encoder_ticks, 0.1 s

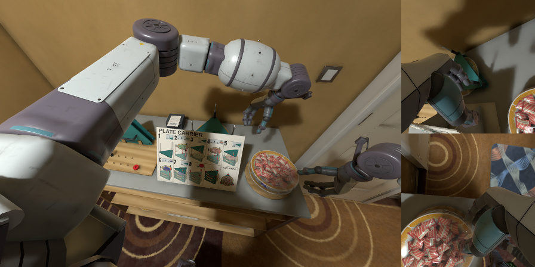R joints 80 73 -86 120 81 -73 152, 534 -292 157, 18 68 -71, -18 -69 -70, 48, tips 21 24 153, 30 92 154, 6 93 155. L joints 109 16 -105 91 82 -98 106, 662 -27 269, -36 6 -93, -75 -61 25, 64, tips 21 -14 153, 29 -101 155, 6 -97 155. Torso joints 556. Base. Head 22 46. Camera 120 31 708, 65 26 -72, 37 -93 0
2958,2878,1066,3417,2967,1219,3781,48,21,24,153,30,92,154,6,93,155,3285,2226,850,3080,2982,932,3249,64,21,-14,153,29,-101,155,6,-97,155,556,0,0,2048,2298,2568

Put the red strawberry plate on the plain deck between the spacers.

2958,2877,1066,3416,2967,1218,3781,48,21,24,154,30,93,154,6,93,155,3249,2247,887,3074,3016,967,3290,51,21,-23,153,29,-96,155,6,-93,155,556,0,0,2048,2298,2568
